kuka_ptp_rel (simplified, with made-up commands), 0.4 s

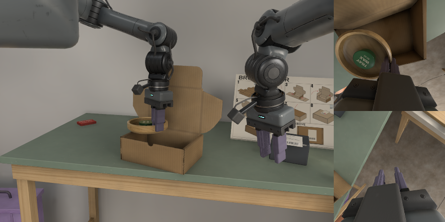R joints 77 25 -92 93 -75 -27 152, 528 -93 137, 28 1 -96, 4 -100 0, 30. L joints 82 52 -103 112 -74 -11 155, 407 259 124, 0 0 -100, 10 -99 0, 7. Torso joints 617. Base. Camera 4 -488 376, 49 84 -23, 87 -50 2

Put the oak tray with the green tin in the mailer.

R: PTP_REL {A1 -0.07, A2 -0.06, A3 -0.04, A4 -0.07, A5 0.10, A6 -0.04, A7 -0.04}
L: PTP_REL {A1 0.18, A2 -8.64, A3 0.72, A4 -7.23, A5 -0.48, A6 1.85, A7 1.76}
L: GRIP(0.1)
